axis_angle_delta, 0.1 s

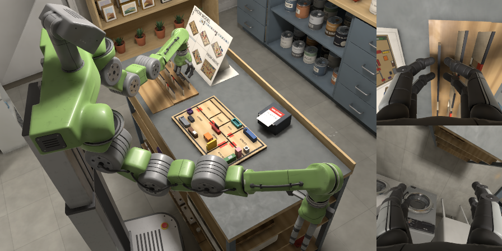R 624 -464 299, 0 0 -100, 76 64 0, 126, tips 18 -74 147, 18 74 147, -18 74 147, -18 -74 147. L 443 631 87, 0 0 -100, -96 -26 0, 17, tips 18 16 147, 18 -16 146, -18 -16 147, -18 16 147. Base. Camera 244 -926 1353, 8 68 -73, 97 -21 -10

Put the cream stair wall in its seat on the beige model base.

right position: 0.0 0.0 0.0; rotation: 0.94 0.35 0.01 0.1
left position: 0.0 -0.1 -0.1; rotation: 0.83 -0.25 0.49 0.3; gripper: 1.7; thumb: 0.0 0.0 0.0; index: 0.0 0.0 0.0; middle: 0.0 0.0 0.0; ring: 0.0 0.0 0.0
base: 0.0 0.0 0.0
